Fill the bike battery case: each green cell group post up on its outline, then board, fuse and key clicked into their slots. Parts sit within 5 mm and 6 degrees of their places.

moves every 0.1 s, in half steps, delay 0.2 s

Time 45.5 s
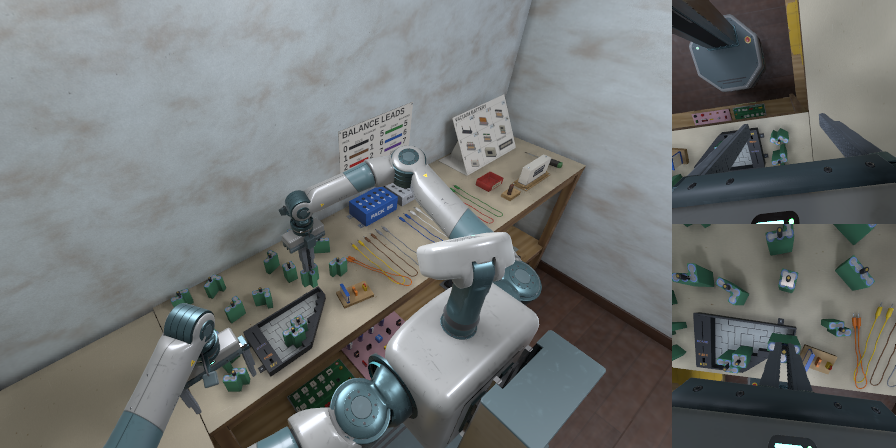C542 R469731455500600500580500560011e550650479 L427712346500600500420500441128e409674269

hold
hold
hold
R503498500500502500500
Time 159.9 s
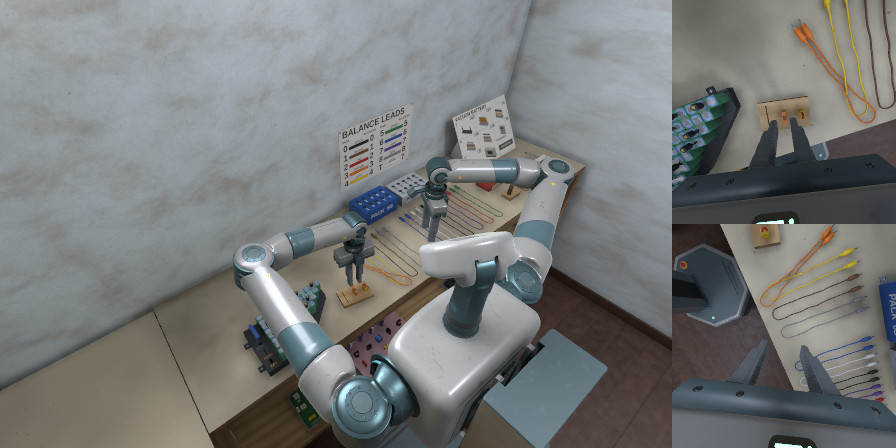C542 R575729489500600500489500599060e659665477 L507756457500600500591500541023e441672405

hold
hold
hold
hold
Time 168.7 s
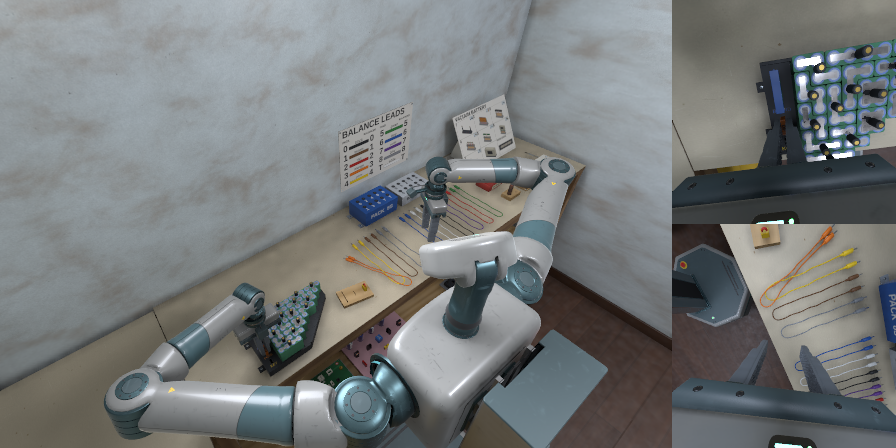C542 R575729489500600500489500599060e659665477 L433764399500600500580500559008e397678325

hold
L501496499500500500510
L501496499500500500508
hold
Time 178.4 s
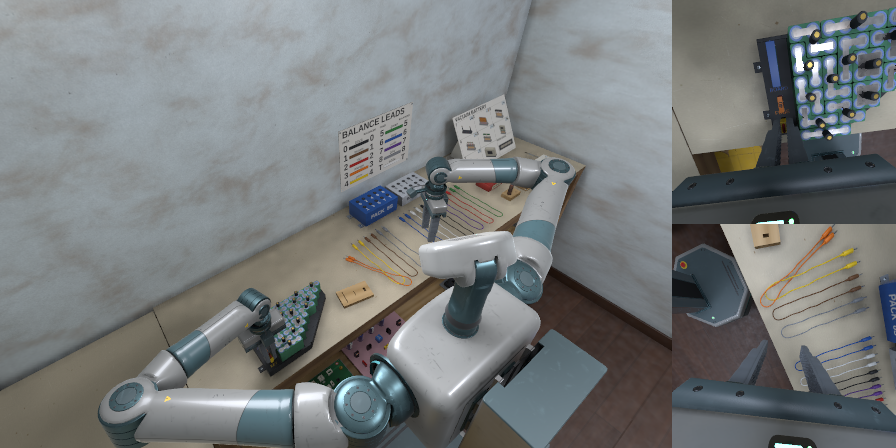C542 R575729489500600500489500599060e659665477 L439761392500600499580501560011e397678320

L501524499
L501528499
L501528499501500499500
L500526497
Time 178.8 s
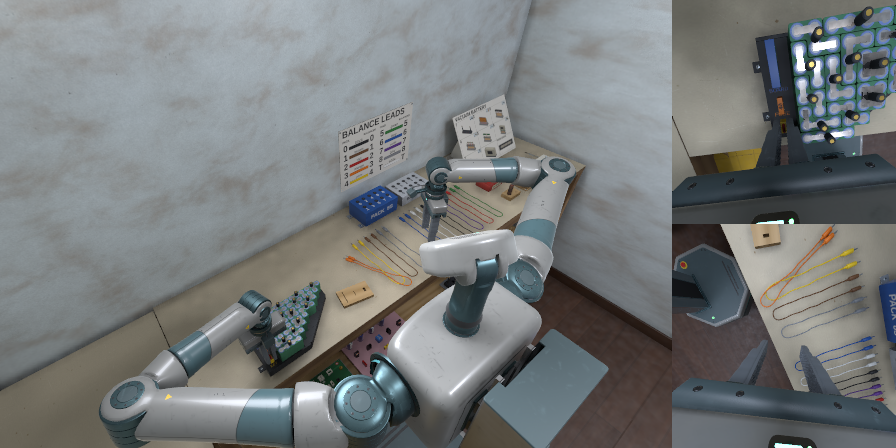C542 R575729488500600500489500599060e659664477 L439764392499600499580501560011e397678321

hold
hold
hold
L500514497
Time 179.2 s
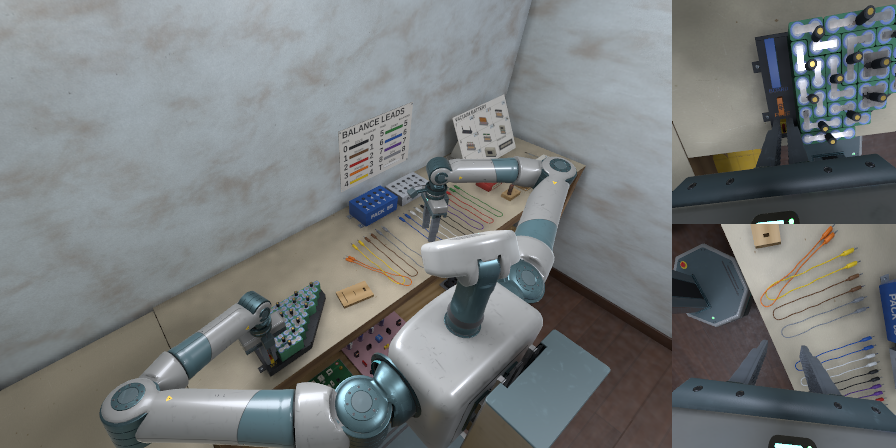C542 R575729488500600500489500599060e659664478 L439764392500600500580500560011e397679321

L501504499
L501500499
L501496499
hold
hold
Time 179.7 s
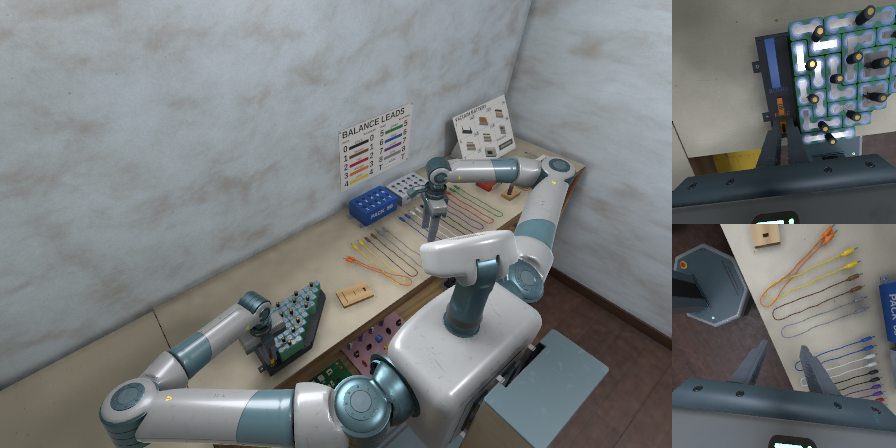C542 R575729489500600500489500599060e659664478 L439764392500600500580500560011e397679321

hold
L501496499500500500510
L501496499500500500508
hold
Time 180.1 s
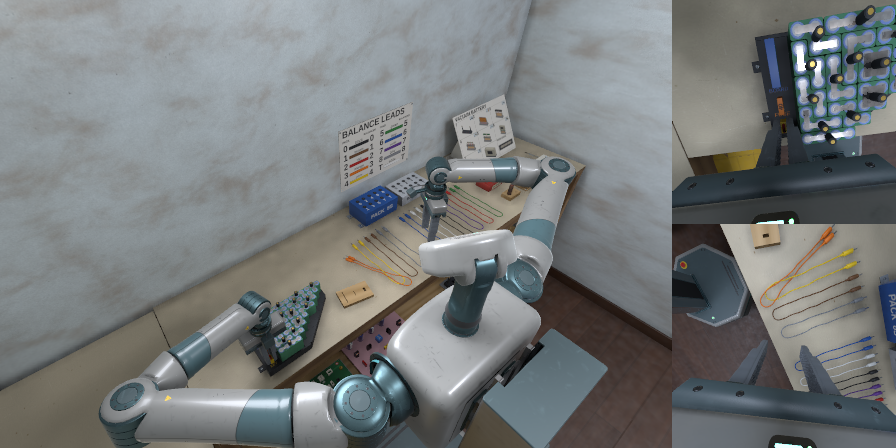C542 R575729489500600500489500599060e659664477 L439764392500600500580500560011e397679320

hold
L500488497
L500466497
L500430497
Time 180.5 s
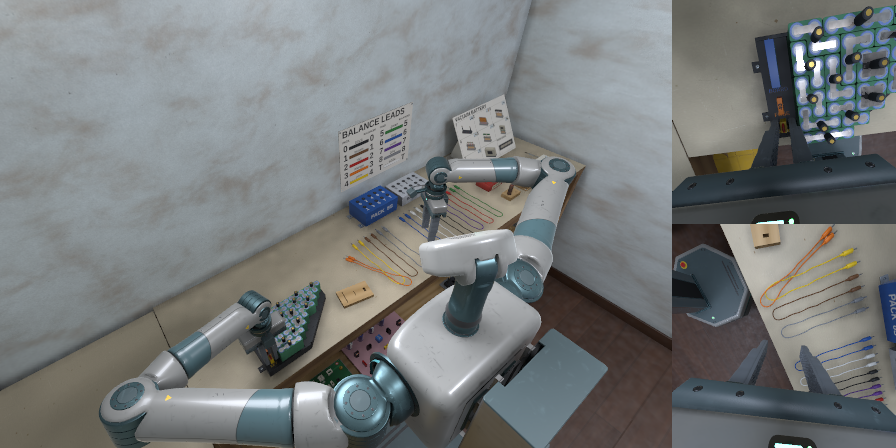C542 R575729489500600500489500599060e659664477 L439763392500600500580500560019e397679321

L501390499
L511366494500500500540e504434493
L526360486500500500540e507426496
L540384480500500500526
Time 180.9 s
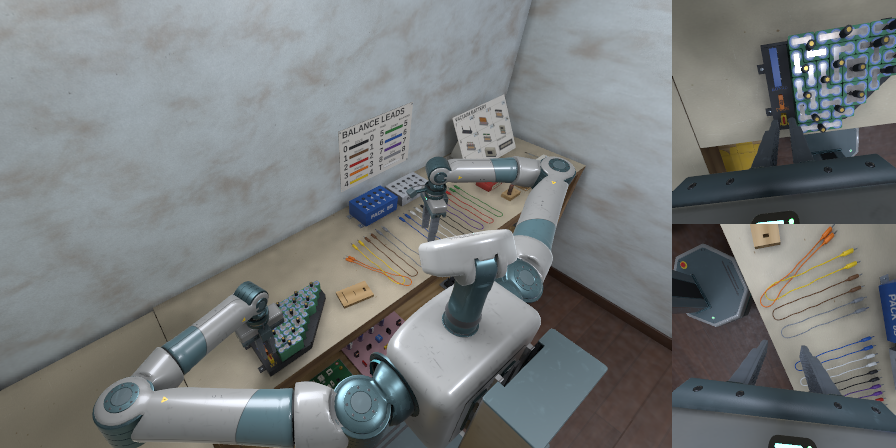C542 R575729489500600500489500599060e659664477 L439751392500600500580500560020e397674319

L545422479
L538458480
L522482488
hold
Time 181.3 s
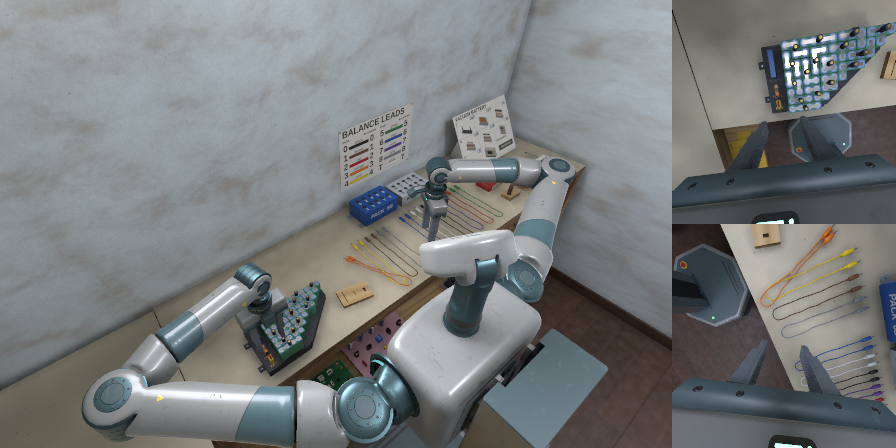C542 R575729489500600500489500599060e659664477 L445733389500600500580500560060e398663318

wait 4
L501500499
L503500500
hold
hold
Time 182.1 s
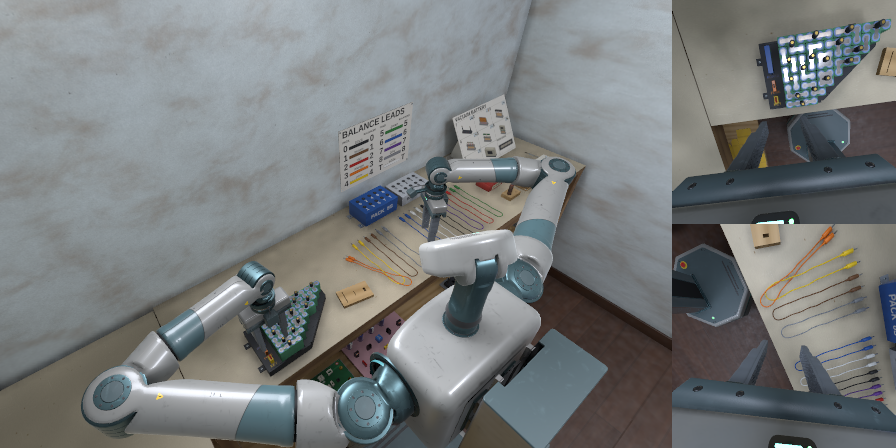C542 R575729489500600500489500599060e659664477 L447731388500600500580500560060e398662319

hold
hold
hold
hold
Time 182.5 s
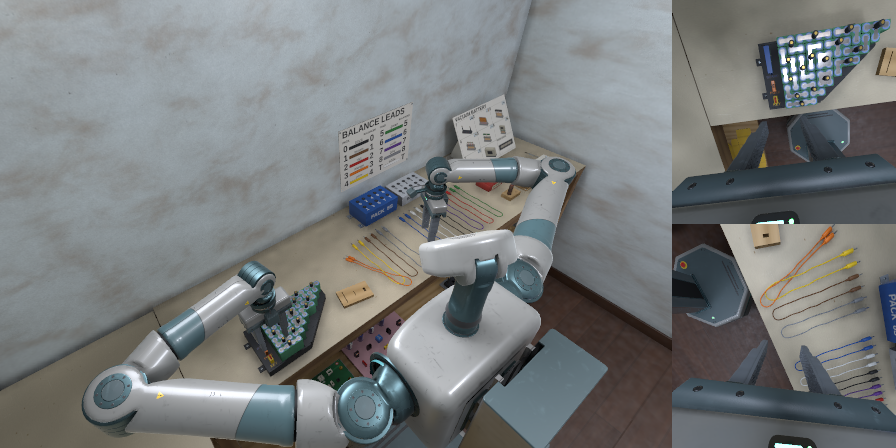C542 R575729489500600500489500599060e659664477 L447731389500600500580500560060e398662319

hold
hold
hold
hold
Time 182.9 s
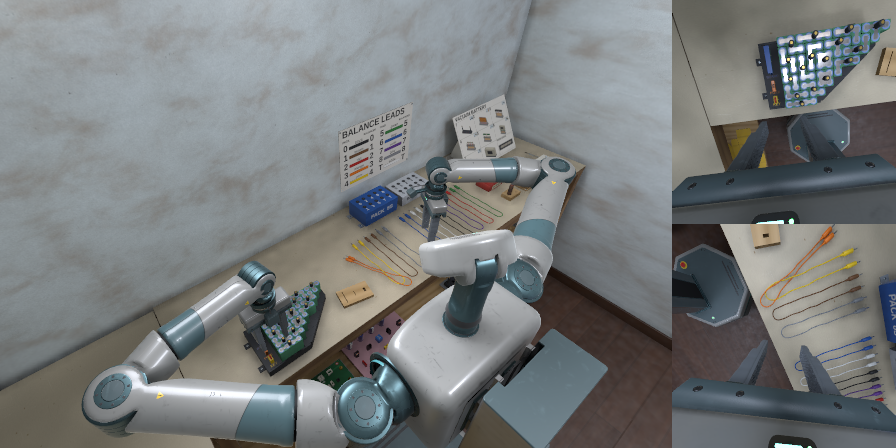C542 R575729489500600500489500599060e659664477 L447731389500600500580500560060e398662319

hold
hold
hold
hold
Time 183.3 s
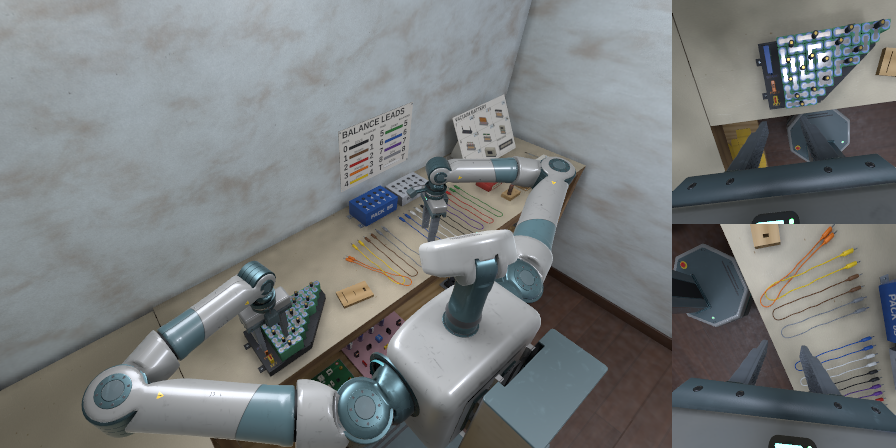C542 R575729489500600500489500599060e659664477 L447731389500600500580500560060e398662319

done
